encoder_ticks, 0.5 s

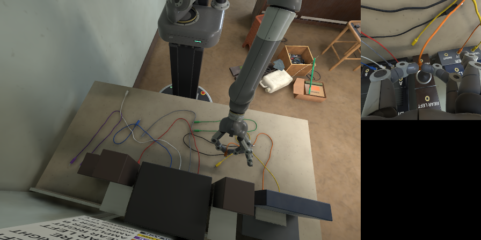R joints -71 56 -36 115 -9 -13 -8, 580 319 125, 58 7 -81, 12 98 17, 4, tips 0 -17 158, 30 101 173, 0 10 161, -30 101 173. Torso joints 898. Base. Camera 817 158 863, -42 -10 -90, -22 98 0
1242,2684,1644,3355,1945,1903,1954,4,0,-17,158,30,101,173,0,10,161,-30,101,173,898,0,0,2048

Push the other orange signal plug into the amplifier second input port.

1427,2640,1650,3480,1860,1647,1931,0,0,-3,150,30,98,175,0,-12,147,-30,98,175,898,0,0,2048
